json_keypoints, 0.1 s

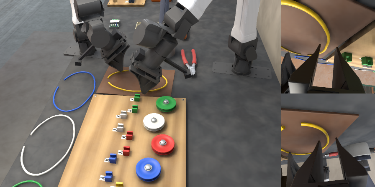R 171 -121 29, -31 52 -79, -87 -50 2, 30. L 260 1 22, 13 -57 -81, 97 24 -1, 30. Camera 917 211 588, -72 -25 -65, -28 96 -5
{"right": {"points": [209.1, -183.3, 124.5, 192.9, -108.7, 28.7, 149.7, -133.4, 29.6]}, "left": {"points": [244.0, 69.3, 119.8, 284.2, 7.2, 22.1, 235.8, -4.9, 22.7]}}

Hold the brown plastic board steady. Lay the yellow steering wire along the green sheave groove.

{"right": {"points": [207.8, -180.9, 112.7, 192.2, -105.7, 17.2, 149.0, -130.5, 17.7]}, "left": {"points": [247.8, 63.0, 113.2, 289.3, -1.2, 17.4, 240.8, -13.1, 17.4]}}
